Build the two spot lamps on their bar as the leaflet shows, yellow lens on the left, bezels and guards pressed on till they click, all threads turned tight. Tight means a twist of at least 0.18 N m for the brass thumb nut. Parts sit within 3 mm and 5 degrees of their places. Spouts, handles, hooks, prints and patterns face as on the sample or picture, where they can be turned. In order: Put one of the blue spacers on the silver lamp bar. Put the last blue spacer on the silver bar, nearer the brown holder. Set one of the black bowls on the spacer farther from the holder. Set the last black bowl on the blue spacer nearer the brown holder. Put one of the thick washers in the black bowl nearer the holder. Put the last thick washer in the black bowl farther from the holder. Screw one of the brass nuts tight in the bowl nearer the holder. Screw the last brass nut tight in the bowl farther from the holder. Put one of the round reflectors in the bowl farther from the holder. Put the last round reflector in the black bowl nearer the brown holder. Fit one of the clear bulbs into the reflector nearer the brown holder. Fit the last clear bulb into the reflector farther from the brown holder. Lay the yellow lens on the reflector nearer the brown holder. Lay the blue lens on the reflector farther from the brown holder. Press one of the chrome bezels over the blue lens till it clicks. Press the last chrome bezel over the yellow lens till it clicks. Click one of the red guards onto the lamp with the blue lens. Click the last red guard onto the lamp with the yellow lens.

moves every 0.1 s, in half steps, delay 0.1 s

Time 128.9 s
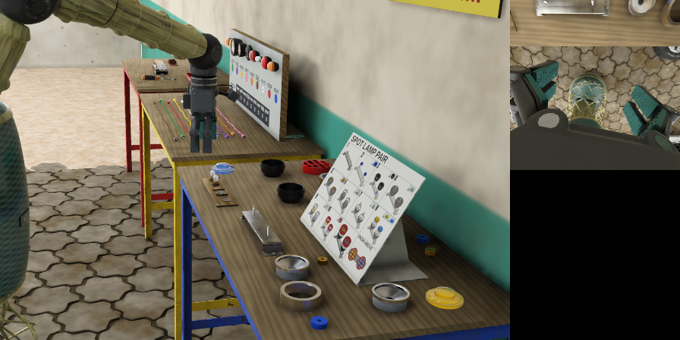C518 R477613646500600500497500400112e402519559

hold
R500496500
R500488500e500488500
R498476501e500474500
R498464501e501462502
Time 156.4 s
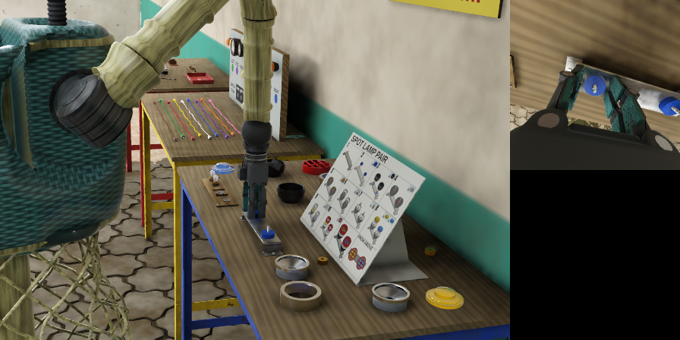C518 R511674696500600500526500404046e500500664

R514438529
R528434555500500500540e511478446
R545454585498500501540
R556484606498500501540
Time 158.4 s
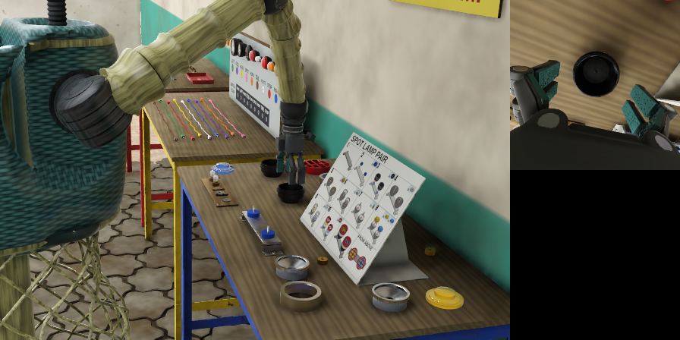C518 R539668749500600500527500404109e513522671

R505546502
R502540499
R500526500e507520508
R500512500e504510503
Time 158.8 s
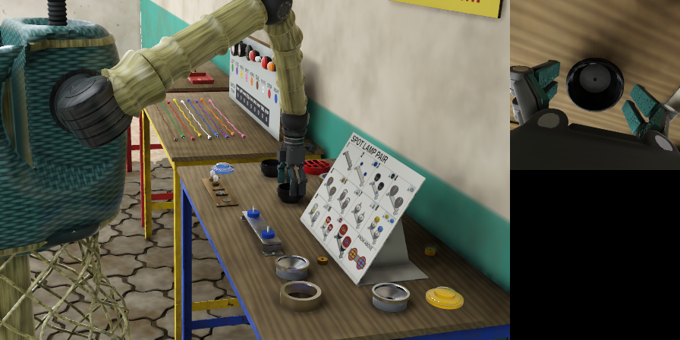C518 R540677749500600500527500404109e514528674

Re501504502
hold
R498498501500500500475
hold
hold
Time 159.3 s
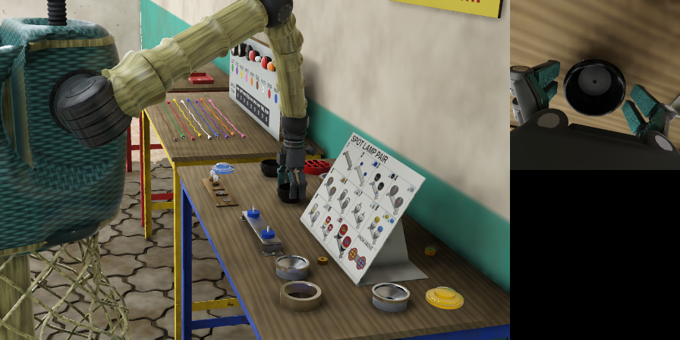C518 R540679749500600500527500404109e515529675

hold
hold
hold
hold
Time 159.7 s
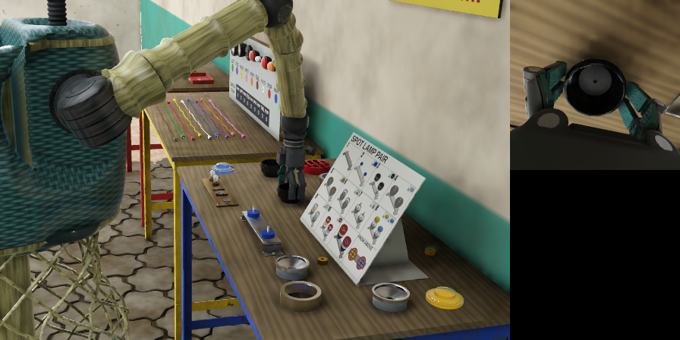C518 R540678749500600500527500404088e515529675

hold
hold
hold
R500480496
R498460485
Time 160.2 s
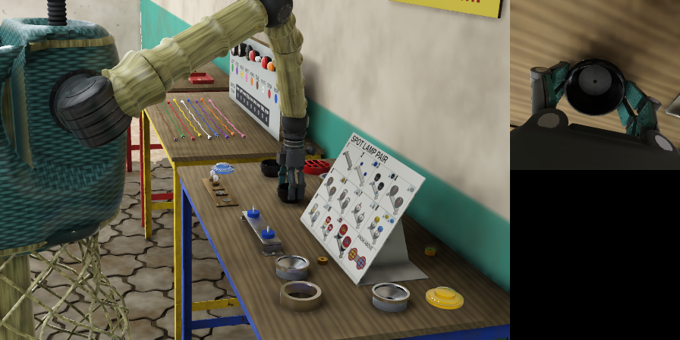C518 R540678749500600500527500404088e515529675

R493446454
R487446423e498434442
R486458396e500432429
R484472381e500438429
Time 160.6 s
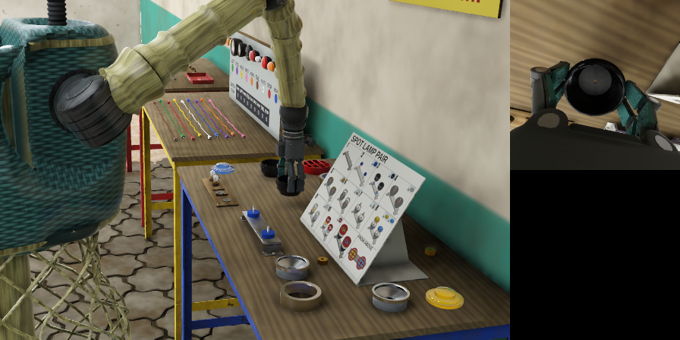C518 R538668737500600501527501404088e513518667

R483480374e498444430
R481480375e495446429
R481482375e493452430
R481482375e492454431
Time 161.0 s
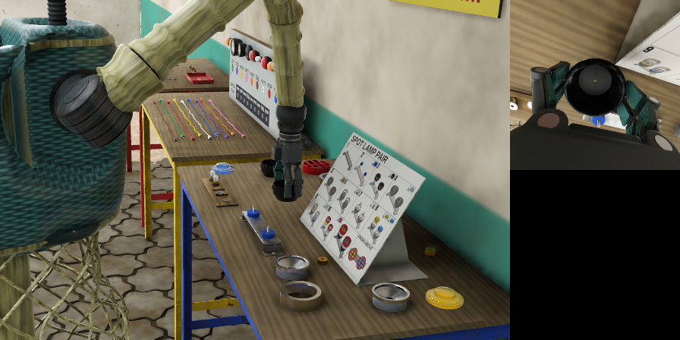C518 R534663711500600501527501404088e512505652

R483482374e491456430
R483482374e488458429
R482484377e486462430
R482486382e486466434
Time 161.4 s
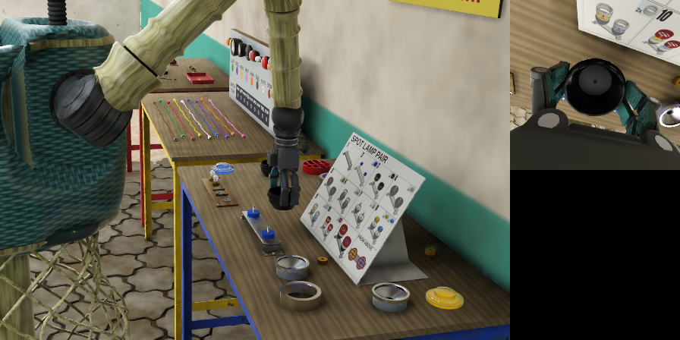C518 R531660684500600501526501404088e510495636

R487492398e490474444
R489498419
R492508445
R497512470
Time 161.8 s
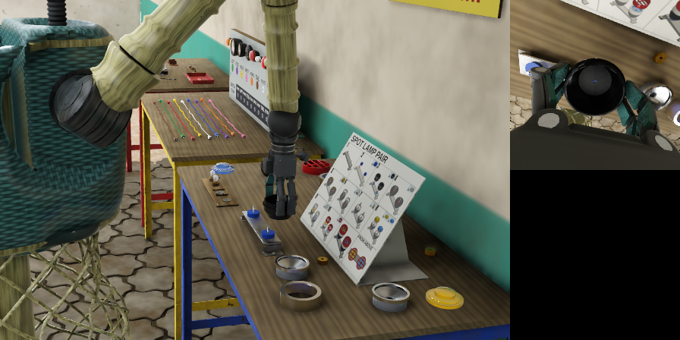C518 R528658664500600501526501404088e508489624

R498510488
hold
R500500500
hold
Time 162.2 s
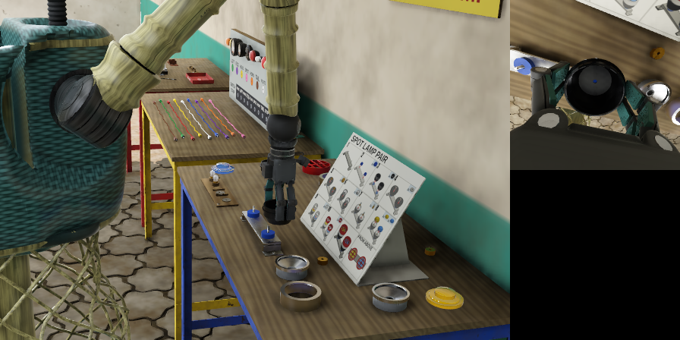C518 R527660661500600500526500404088e508489624

R498500501
R485502497
R470506491
R467510491
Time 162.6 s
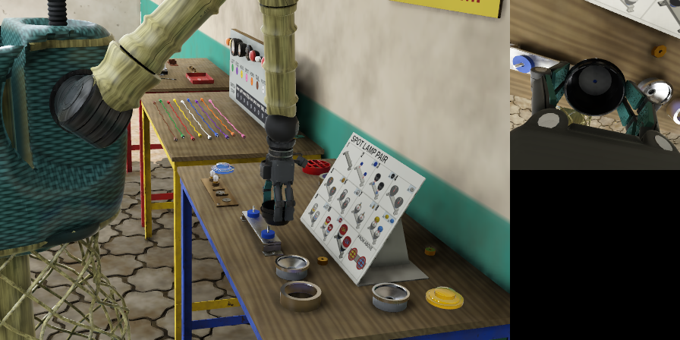C518 R526661660500600500526500404088e507489625

R471514493
R485518497
R495522498499500503500
R500524500
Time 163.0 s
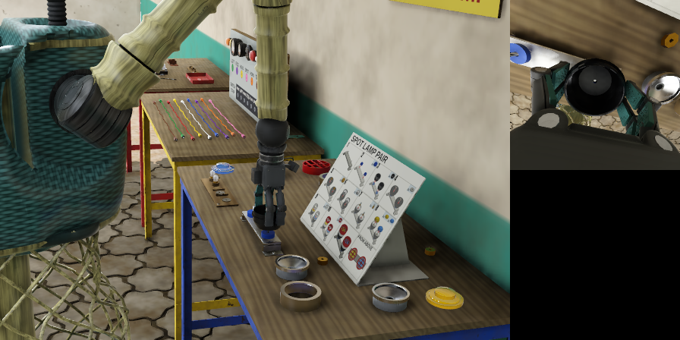C518 R521664659500600500526500404088e505489633

R500524500
R498514501
hold
hold
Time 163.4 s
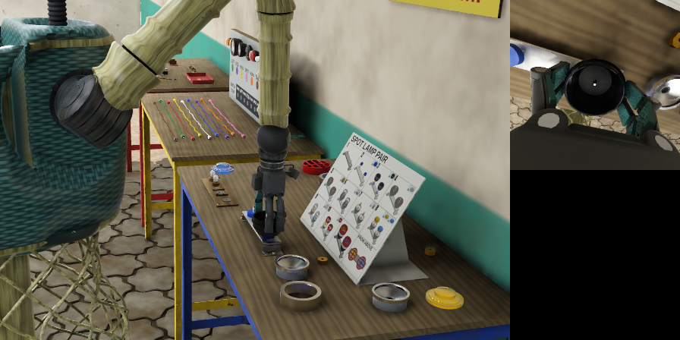C518 R521668659499600500526500404088e508493636

hold
R500500500500500500512
R500500500
hold
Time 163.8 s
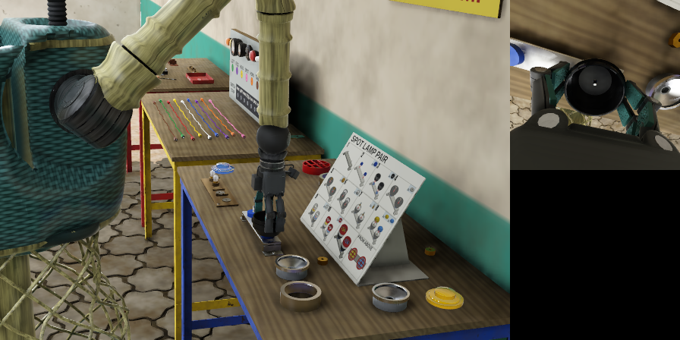C518 R521668659499600500526500404093e508493636

hold
R500496500
R500480500
R499458503
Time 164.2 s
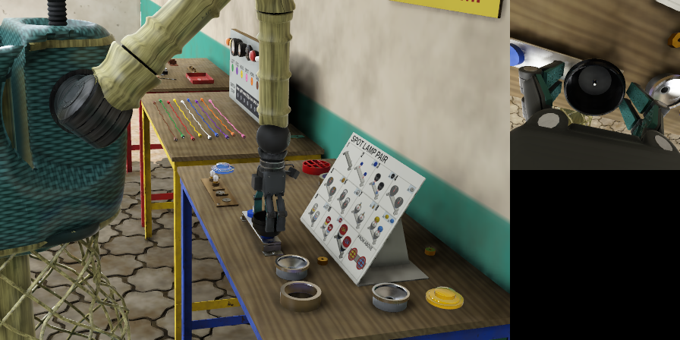C518 R521668659500600500526500404100e508493636

R499430507e471454427
R500410516e463448413
R501414547499500498500e468460438
R503436580499500498509e479480482
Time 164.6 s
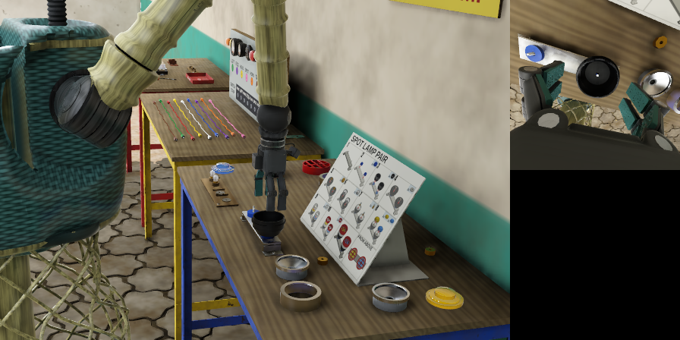C518 R521652662500600500526500403100e502484623

R506472609e498504533
R506498622e510522568
R505512625
R504516623
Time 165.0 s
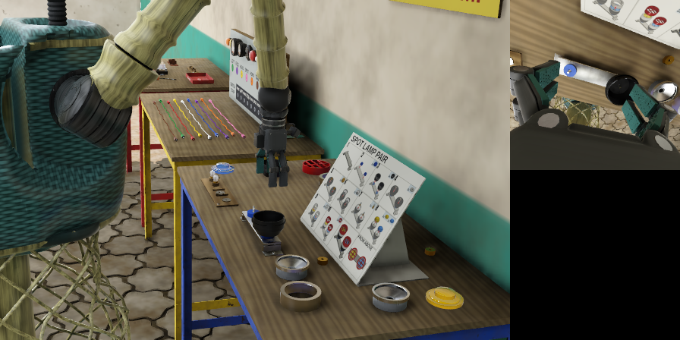C518 R522646685500600499526499404109e500483628

R502518623
R503518624e513542577
R504518626e511546574
R504518623e507546574
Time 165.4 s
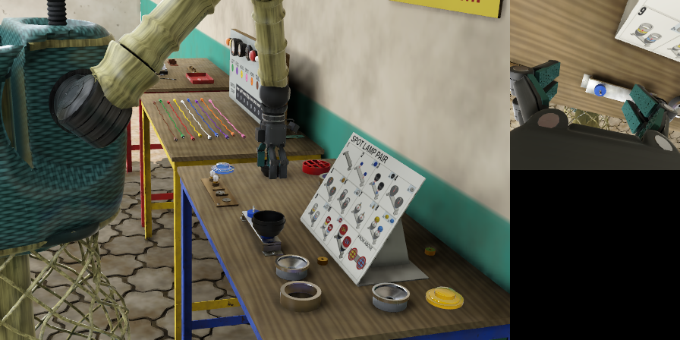C518 R523650712500600499526499404109e502491645

R504516623e503548576
R503516624e503550576
R504518623e501554575
R504518623e498558574
